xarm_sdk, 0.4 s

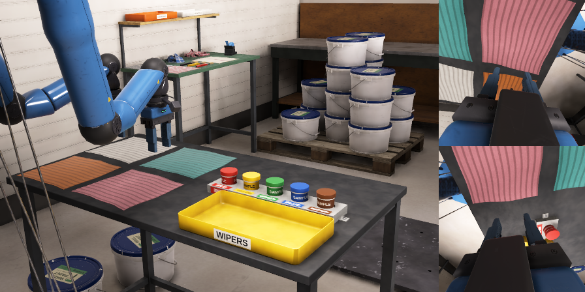R 477 -91 1010, 1 0 -100, 100 0 1, 50. L 476 103 1011, 0 0 -100, -100 0 0, 50. Base. Camera -660 -1172 1485, 76 58 -30, 59 -80 -3
right.set_servo_cartesian([476.6, -91.4, 1010.0, 179.7, 0.1, 90.0])
right.set_gripper_position(453)
left.set_servo_cartesian([475.8, 103.0, 1011.0, -180.0, 0.0, -90.0])
left.set_gripper_position(456)
base.move(0.0, 0.0, 0.0)

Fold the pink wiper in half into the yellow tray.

right.set_servo_cartesian([477.1, -92.8, 1009.6, 179.7, 0.0, 90.0])
left.set_servo_cartesian([476.3, 101.6, 1010.9, -180.0, 0.1, -90.0])
base.move(-16.9, 31.7, 0.0)
